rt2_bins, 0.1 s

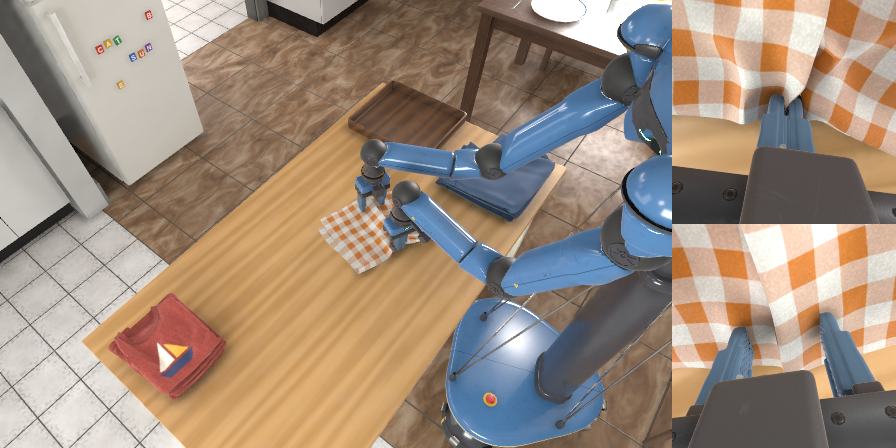R 617 -141 22, 0 -1 -100, 72 70 -1, 58. L 498 -16 23, 0 0 -100, -72 -69 0, 2. Base. Camera 396 805 1213, 20 -56 -80, -95 -31 -2

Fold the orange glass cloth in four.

0 129 128 126 128 128 128 99 128 128 128 128 128 128 255 128 128 128
